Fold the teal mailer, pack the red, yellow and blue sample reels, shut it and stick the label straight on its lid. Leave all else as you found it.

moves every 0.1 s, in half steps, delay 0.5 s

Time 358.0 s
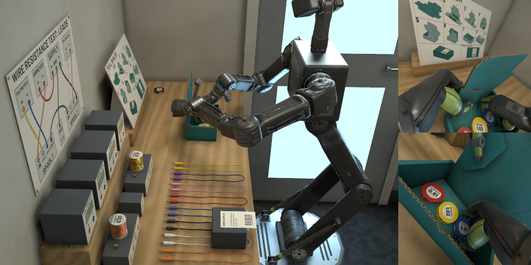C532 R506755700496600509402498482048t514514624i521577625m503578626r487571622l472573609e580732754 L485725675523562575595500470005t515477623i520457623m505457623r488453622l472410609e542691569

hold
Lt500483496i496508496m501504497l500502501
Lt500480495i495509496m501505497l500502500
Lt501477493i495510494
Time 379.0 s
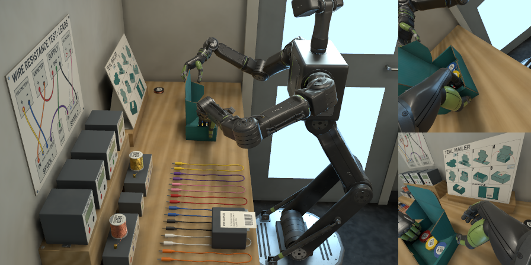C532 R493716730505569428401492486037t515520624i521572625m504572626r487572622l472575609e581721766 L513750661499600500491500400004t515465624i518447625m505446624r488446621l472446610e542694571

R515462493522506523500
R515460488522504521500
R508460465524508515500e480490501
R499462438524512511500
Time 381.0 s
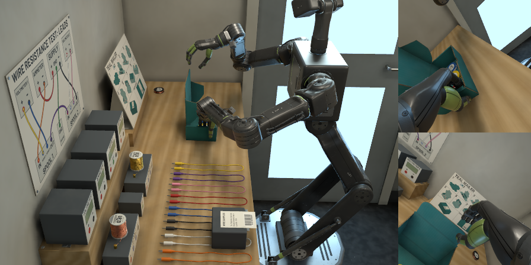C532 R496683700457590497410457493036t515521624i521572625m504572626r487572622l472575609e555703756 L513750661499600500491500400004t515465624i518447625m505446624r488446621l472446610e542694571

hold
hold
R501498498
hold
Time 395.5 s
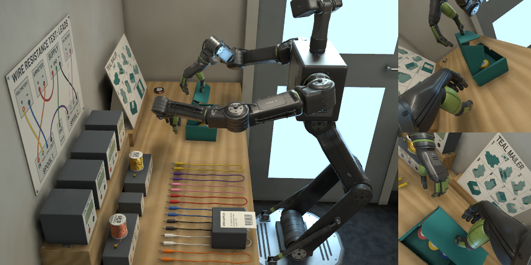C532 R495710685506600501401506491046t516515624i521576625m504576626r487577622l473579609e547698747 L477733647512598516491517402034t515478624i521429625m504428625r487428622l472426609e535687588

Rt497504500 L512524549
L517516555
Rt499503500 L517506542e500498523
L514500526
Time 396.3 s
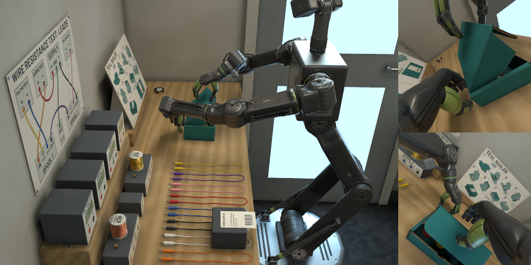C532 R506718685480598499402480492045t514517625i521576625m504576626r487577622l473579609e557708755 L481747672512598513492514401034t515478624i521429625m504428625r487428622l472426609e535694606

R502502501 L504498499500502500500
R503508503499502508500t501502499
R506516506500502513500
R509522505499502515500 Li501498500
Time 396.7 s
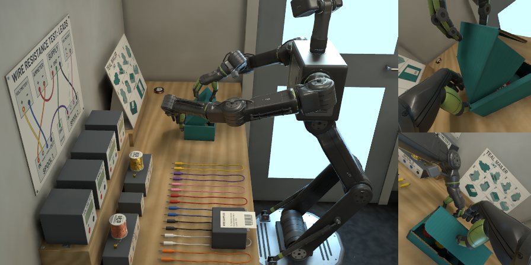C532 R506718684480598499402480491044t514518625i521576625m504576626r487577622l473579609e557708755 L482748676511599513492514401034t515478624i520430625m504428625r487428622l472426609e535693607

R510524501498502516500t499502500
R508524501498500516500t499502501
R511526500499500515500t498502501
R510524501500500513500
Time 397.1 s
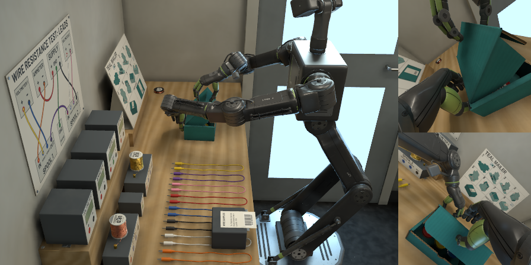C532 R506719685477597498403477492044t515518624i521576625m504576626r487577622l473579609e557709755 L482748676511599513492514401034t515478624i521429626m504428625r487428622l472426609e535693608

R508522501500500513500t498505500
R506520500500500513500
R508518501500500511500t498507500e516508510
R506514500500500511500t497507499
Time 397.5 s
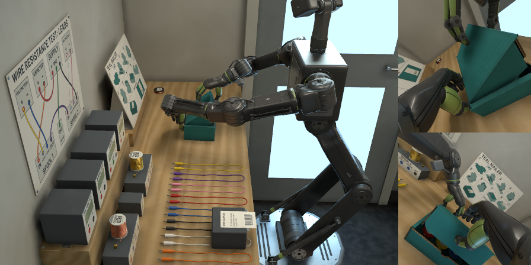C532 R508724685467595497406467493046t516515624i521576625m504576626r487577622l473579609e563713758 L482748676511599513492514401034t515478624i521429625m504428625r487428622l472426609e535693608

R504512501t497507499
R502506501
Rt498506499
hold
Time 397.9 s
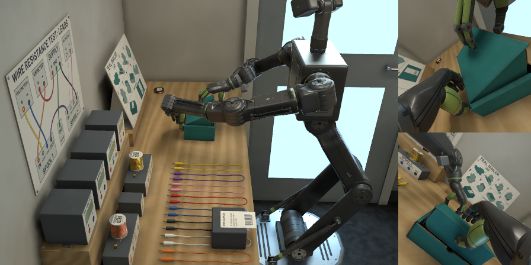C532 R510729685460592497408460493047t516514625i521576625m504576626r487577622l473579609e568717760 L482748676511599513492514401034t515478624i521429625m504428625r487428622l472426609e535693608

Li502498500
R498500499
R505508498t498505500
R514516497500500500500 Li501498501
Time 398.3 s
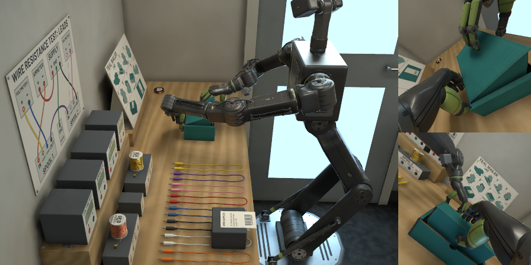C532 R512731685458591497410458493044t515517624i521576625m504576626r487577622l473579609e569718761 L482748676511599513492514401034t515478624i521429625m504428625r487428622l472426609e535693608

R522516497
R525514496500500500500
R525514494501500498500t500502500
R527514495499500496500t501498500m500498499 Li500499500
R523512495500500494500t502496500i500498500m500497499 L503498497
R517514495501500492500t502496500
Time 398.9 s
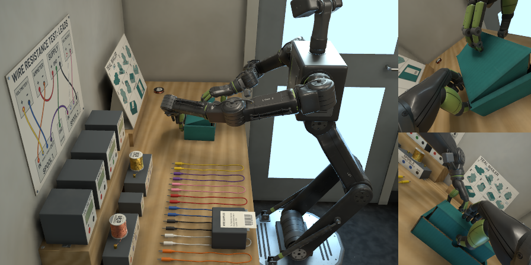C532 R513733685458591497409458493043t514519624i521576625m504576626r487577622l473579609e570719761 L482748676511599513492514401034t515478624i522429625m504428625r487428622l472426609e535693608

R512512496501500492500t501497500i500499500m500496499 Li499501499
R507512498501500492500
R505514498m500495499
R504518499502500494500m500494499
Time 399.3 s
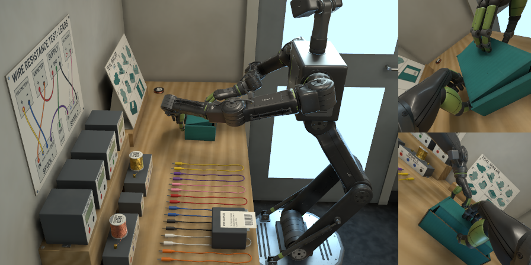C532 R518736684459591497409459493041t513522624i521577625m504579626r487577622l473579609e573721761 L482748676511599513492514401035t515478624i522427626m504428625r487428622l472426609e535694608

R503520499m500493499
R503518499m501492499
Ri501497501m501491499 Li500501500
Rm501490499
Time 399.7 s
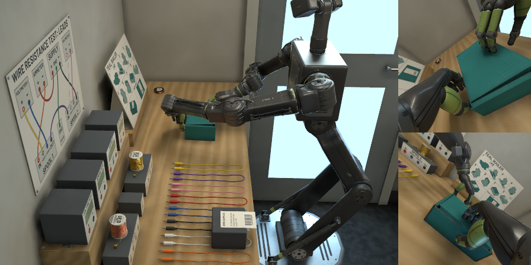C532 R520738684464593497407464493046t515518624i521577625m504580625r487577622l473579609e573722760 L482748676511599513491514401034t515478624i521428625m504428625r487428622l472426609e535694608

hold
Rm500490499 Li500500501
Ri501497500m500490499
Rm500489499
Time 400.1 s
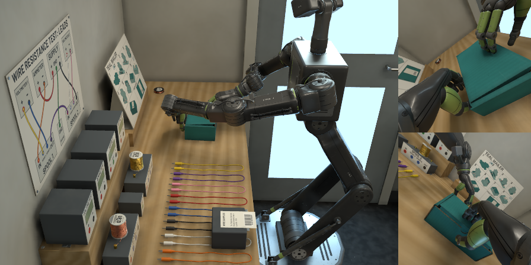C532 R520738684463593497407463493046t515517624i521578625m504580625r487577622l473579609e574722760 L482748676511599513491514401034t515478624i521428625m504428625r487428622l472426609e535694608

Li501501500
Rm500489499
Li500500499
Rm500489499
hold
Rm500488498
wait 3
Rm500488498
Ri500498500m500487498
hold
hold
Rm501487498
hold
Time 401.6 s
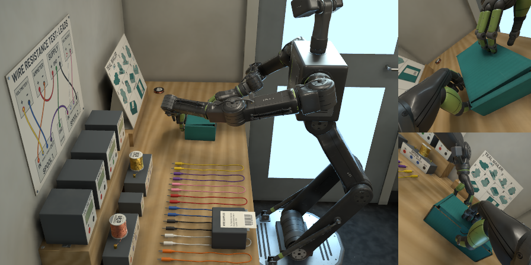C532 R520738684463593497407463493044t515517624i521576626m504578625r487577622l473579609e573722760 L482748676511599513491514401034t515478624i521429625m504428625r487428622l472426609e535694608

hold
Rm501486498
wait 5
Rm500486498
hold
Ri500499499
hold
hold
hold
Ri500501500
Ri500501501m501485498
hold
hold
hold
Rm501485497
hold
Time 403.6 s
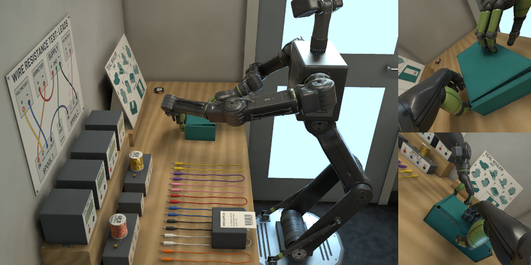C532 R520738684463593498407463493044t515517624i521575625m504577625r487577622l473579609e573722760 L482748676511599513491514401034t515478624i521429625m504428625r487428622l472426609e535694608

hold
hold
hold
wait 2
R505504504
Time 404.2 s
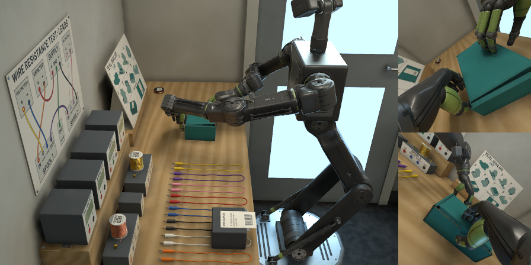C532 R520738684463593498407463493044t515517624i521576626m504577625r487577622l473579609e573722760 L482748676511599513491514401034t515478624i521429625m504428625r487428622l472426609e535694608

R502488507e490482511
R495484509501500498500
R487486508498500506500m500494499
R483492505499500508500m499508502
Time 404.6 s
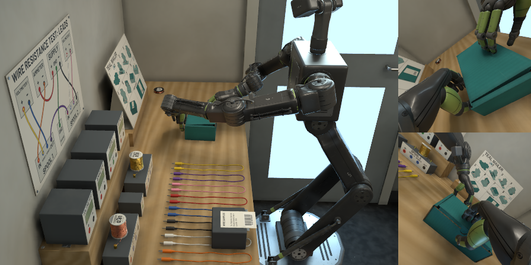C532 R520738684463593498407463493044t515517624i521576626m504577625r487577622l473579609e573722760 L482748676511599513491514401034t515478624i521429625m504428625r487428622l472426609e535694608

R486498503499500508500m499513503
R491500501500500506500
Rm500506501
hold
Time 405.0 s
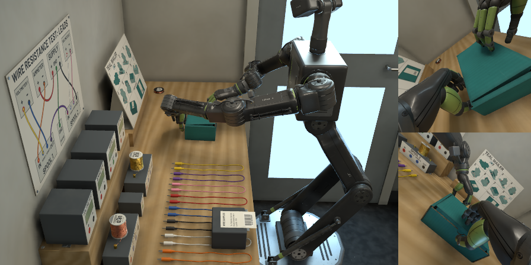C532 R519736685464593498407464493037t515517624i521576626m505563623r487577622l473579609e572720761 L482748676511599513491514401034t515478624i521429625m504428625r487428622l472426609e535693608

hold
hold
hold
R501498496
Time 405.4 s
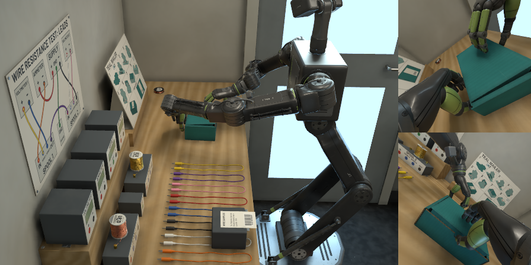C532 R516736686460591497409460493043t515517624i521576626m504575626r487577622l473579609e574719763 L482748676511599513491514401034t515478624i521429625m504428625r487428622l472426609e535693608

R502498494
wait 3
R501496498
R496496499
R492498499
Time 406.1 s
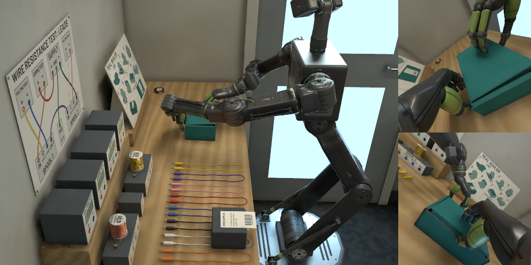C532 R516736686460591497409460493044t515517624i521576626m504576626r487577622l473579609e573720763 L482748676511599513491514401034t515478624i521429625m504428625r487428622l472426609e535693608

R490498499499500502500
R489498500
R489498500t500502500
R489498500501500503500
R503498497500500500500t500505500 L503498499
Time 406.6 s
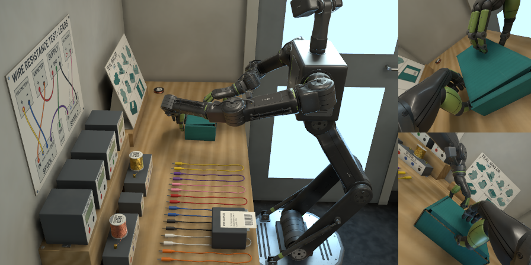C532 R515736686460591497409460493044t515517624i521576626m504576626r487577622l473579609e573719762 L482748676511599513491514401034t515478624i521429625m504428625r487428622l472426609e535693608

R507500498500500500500t500507500 Li501499501
Rt501507500
hold
L505498498
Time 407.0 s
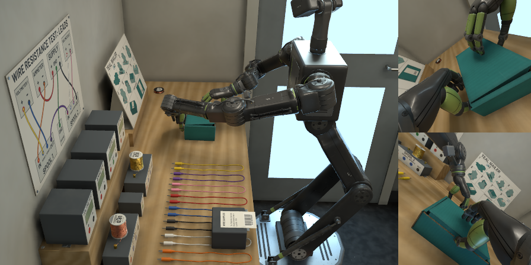C532 R513736686459591497409459493048t515513624i521576626m504576626r487577622l473579609e573719763 L482748676511599513492514401034t515478624i520429625m504428625r487428622l472426609e535693608

Rt501505500
R501496498501500503500
R498492499501500504500t501506500 Li501499500
R496486499
R496480499t501507499
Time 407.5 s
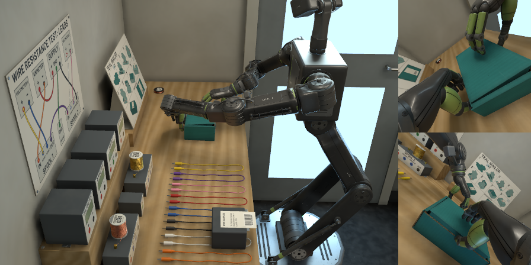C532 R513736686459591497409459493045t515516625i521576626m504576626r487577622l473579609e573719763 L482748676511599513492514401034t515478624i521429626m504428625r487428622l472426609e535693608

R496476499
R494472500500500500500t500508499
R492468499501500498500
R488464498502500494500t500508499
R488468498500500494500 Li502500500
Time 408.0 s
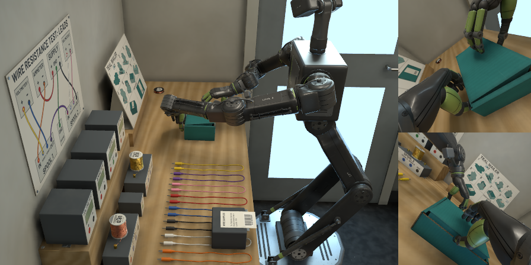C532 R513734686458591497410458493046t515515625i521576626m504576626r487577622l473579609e573719763 L482748676511599513492514401034t515478624i521429626m504428625r487428622l472426609e535693608

R492480499
hold
R500498500502500501500
hold
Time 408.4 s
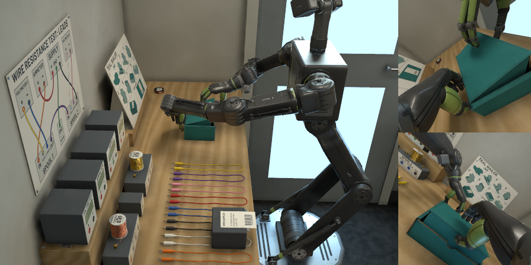C532 R512729687459591497409459493045t515516625i521576626m504576626r487577622l473579609e570717762 L482748676511599513492514401034t515478624i521429626m504428625r487428622l472426609e535693608

hold
R492484499501500496500
R485470499500500494500
R481466500501500492500t499506499
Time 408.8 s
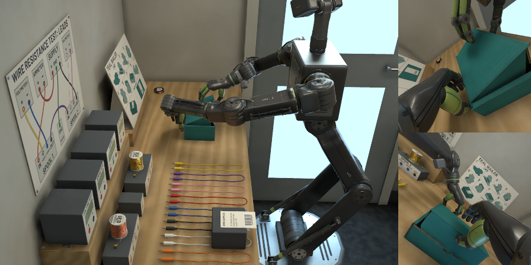C532 R511725687462592497408462493044t515517624i521576626m504576626r487577622l473579609e567715761 L482748676511599513492514401034t515478624i521429625m504428625r487428622l472426609e535693608

R478468501501502492500e473474492
R478468501501502490500 Li501499499
R483470500502500488500
R492468499502500488500 Li500499500
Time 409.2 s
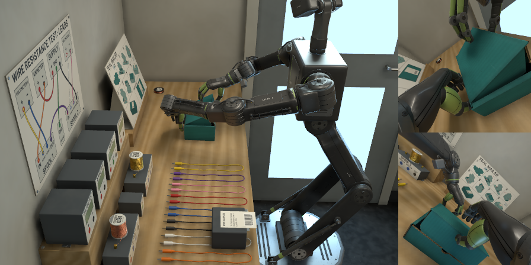C532 R510723687464593497407464492043t516518624i521576626m504576626r487577622l473579609e566714761 L482748676511599513492514401034t515478624i521429625m504428625r487428622l472426609e535693608

R503462499500500487500
R510446497501500485500t500501501
R511426498502500484500t500496501e459438483
R517410500502504482500t500495501e458402493
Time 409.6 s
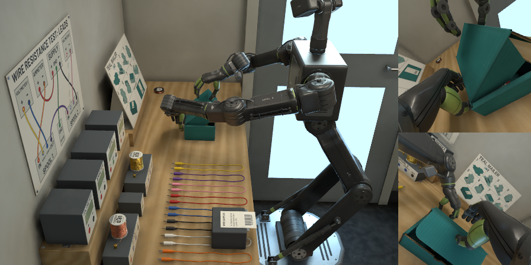C532 R506716687472596498404471492043t515518624i521576626m504576626r487577622l473579609e560709758 L482748676511599513492514401034t515478624i521429625m504428625r487428622l472426609e535693608

R520404505502506482500t500496500e467388499
R516436504501504490500e484426503
hold
hold
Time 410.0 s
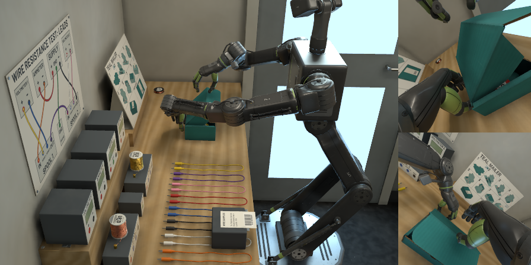C532 R506709687481598499402480492038t515523624i521576626m504576626r487577622l473579609e554703755 L482748676511599513492514401034t515478624i521428625m504428625r487428622l472426609e535693608

R501498498 Li500500501
R506498502t501506500i500493500m500493500r500494500l500495500 L501496492
R525498520499500496500t501512500i500487500m500487500r500488500l500489500e518486532 L489486460501498504500
R541500534501498492500t500512500i500488500m500488500r500488500l500489500e532472552 L475474427501496509500i500501500
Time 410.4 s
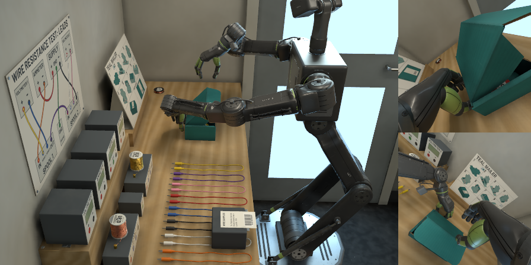C532 R510692688492600500400492495043t515518624i521576626m504576626r487577622l473579609e547684754 L482748676511599513492514401034t515478624i521428625m504428625r487428622l472426609e535694608

R532500522t500504500r500495500l500495500e524480534 L483460422507494509500
Rt500503500r500496500l500496500e509494512 L500448430512494508500
R503500497i500498499m500498499r500498500 L509448433514494507500i500500499
Rt501507498i500495499m500497499 L512446436517494506500
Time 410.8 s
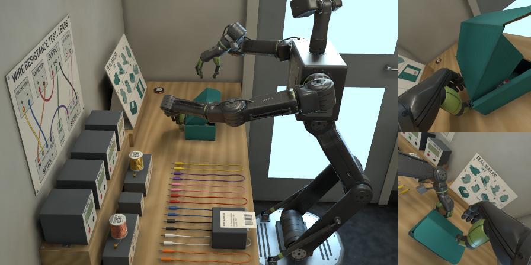C532 R511692689492600500400492495037t515521624i521572626m504572626r487573622l473576609e547684755 L481747674511599513491514401035t515478624i521428626m504428625r487428622l472426609e535694608

Rt500502500i500499500m500499500 L535450449524492504500
Ri500502500m500501500 L560454464532490505500
L573454469537490505500
L573456475537490503500e564530415
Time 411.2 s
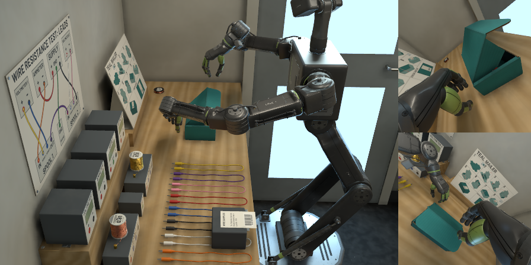C532 R516692693495600500400495494019t515529624i521563626m504563626r487564622l473567609e552680762 L478738659503598519495519402034t515478624i521429626m504428625r487428622l472426609e535692590

L564470493535494498500
L553486513532500494500
L549492524532504494500
L548492526531502496500
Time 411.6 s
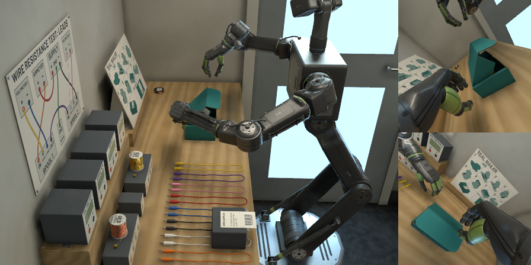C532 R516692693496600500400496494015t515532624i521561625m504562625r487563622l473565609e552680762 L487728649497592538500538407034t515478624i521429625m504428625r487428622l472426609e544695568

L551492525529502496500
L551492523529502496500
L551492523531502496500
L548492526529502496500
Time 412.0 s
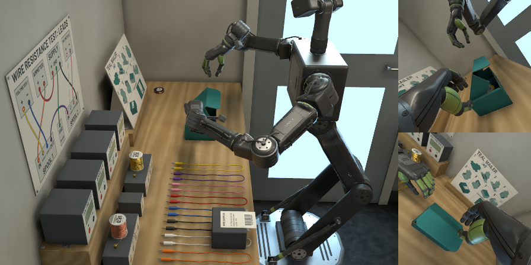C532 R516692693495600501400496494016t515531624i521563625m504562625r487563622l473565609e552680762 L500722649496580560503560420034t515478624i521429625m504428625r487428622l472426609e556702554

L533494544516502497500
L516498563
L507498570
L505496563
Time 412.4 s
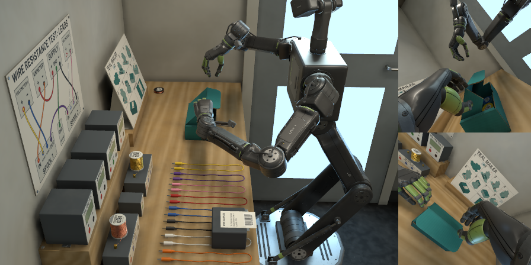C532 R516692693496600501400496494016t515531624i521563625m504562625r487563622l473565609e552680762 L510720655499565576504576435034t515478624i521429625m504428625r487428622l472426609e563712553

L506496536
hold
L503498497502500501500
L503498497
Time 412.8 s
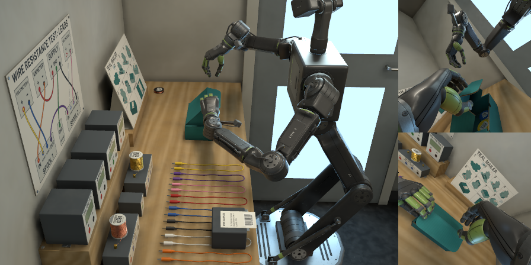C532 R516692693495600501400496494016t515531624i521563625m504562625r487563622l473565609e552680762 L516719666501557582504582443034t515478624i521429625m504428625r487428622l472426609e566720558

hold
L502498501
hold
R502498501
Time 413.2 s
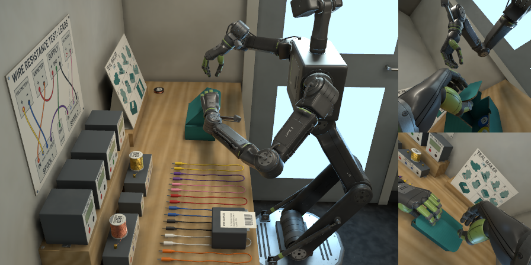C532 R516692693496600501400496494016t515531624i521563625m504562625r487563622l473565609e552680762 L517718673501557582504582443034t515478624i521429625m504428625r487428622l472426609e562721563

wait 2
L500486500499500496500
L496476501500500489500
L485468501498500482500
R504498501 L474462501498500476500
L463458502498500470500
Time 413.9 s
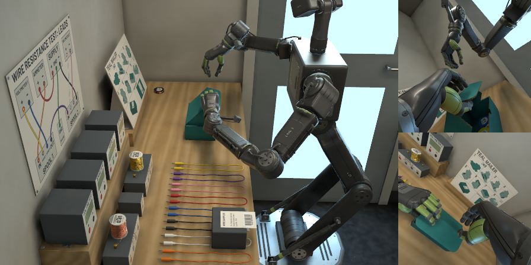C532 R516692693495600501400496494016t515531624i521563625m504562625r487563622l473565609e552680762 L517718673501556583504583444034t515478624i521429625m504428625r487428622l472426609e563721563

L461462503497500467500t501500500
L463466502497498471500
L470474502498498476500
R503498499 L471480503499500478500
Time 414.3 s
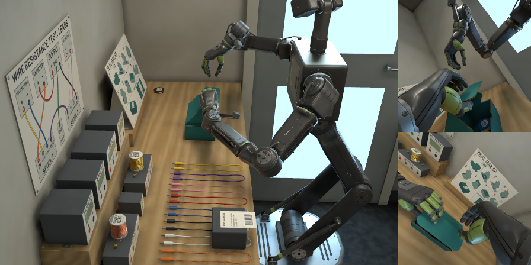C532 R516692693496600501400496494016t515531624i521563625m504562625r487563622l473565609e552680762 L516715673504556583509582444034t515478624i521429625m504428625r487428622l472426609e560719563

L470480502499500478500
L461478503497500473500
L450476503496500469500
L450480503497498471500t500498500
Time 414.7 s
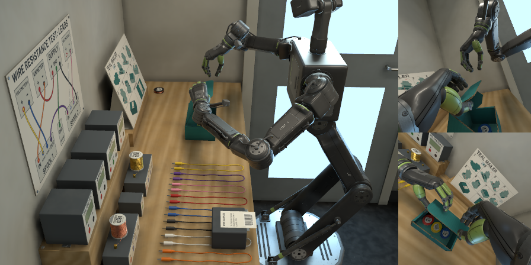C532 R516692693496600501400496494016t515531624i521563625m504562625r487563622l473565609e552680762 L507707673518555581529576442035t515478624i521429625m504428625r487428622l472426609e553712566

L456484503497498478500e478490537
L476490502498500487500
hold
hold
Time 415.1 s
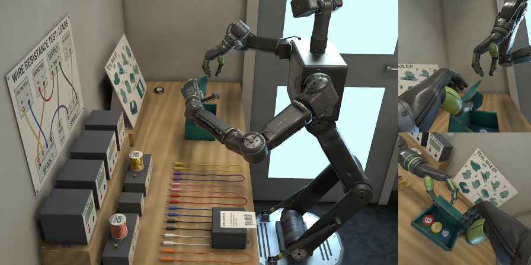C532 R516692693495600501400496494016t515531624i521563625m504562625r487563622l473565609e552680762 L500702674529552581542569441035t515479624i521429625m504428625r487428622l472426609e548707570

hold
R498522493499502497500e507492511
R495548490499504496500e510486514
R495556490499506496500e505492504
